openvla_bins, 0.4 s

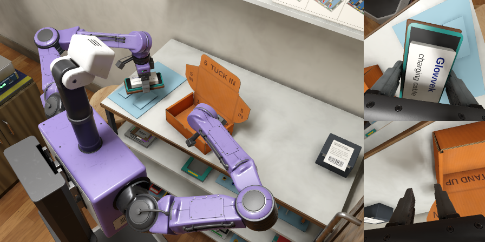R 145 52 1263, 39 29 87, -66 -58 49, 38. L -156 -159 1458, 0 64 77, -26 -74 62, 77. Base. Camera 1131, 0 -64 -77

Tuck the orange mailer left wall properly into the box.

126 133 169 137 136 123 102 94 114 153 129 91 83 203 128 128 128
